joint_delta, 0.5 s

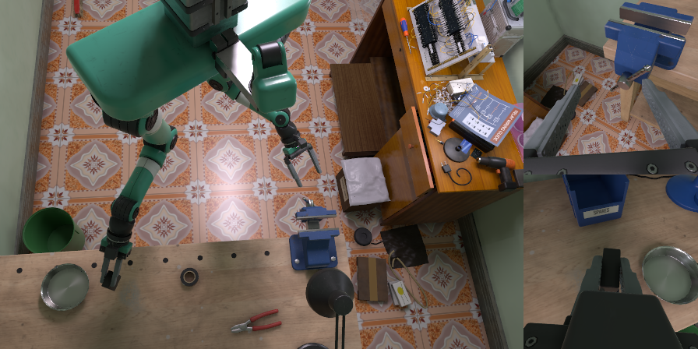R joints 58 -21 116 3 -43 -3, 192 -488 1057, 45 -64 -62, -82 -57 -1, 21. L joints 28 -30 108 44 -34 -55, 287 243 1017, 82 -1 -57, -1 -100 0, 80. Torso joints 523. Base. Camera 497 -325 2393, -21 29 -93, 61 79 11

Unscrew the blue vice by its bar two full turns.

R661637319467544538479 L500500500499501501500 B500500500
